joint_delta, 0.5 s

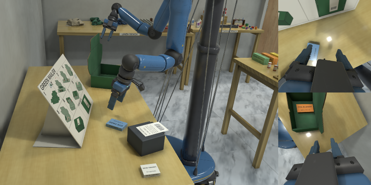R joints 18 16 104 34 -110 -97, 542 -239 229, 24 47 -85, 96 0 28, 40. L joints 54 -6 109 16 -97 -68, 332 452 92, 28 -9 -96, -29 -96 0, 84. Torso joints 750. Base. Camera 128 1591 671, 8 -91 -41, -99 -11 6

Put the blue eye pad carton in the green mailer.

R501500499500500499500 L607567405496491365500 B500500500
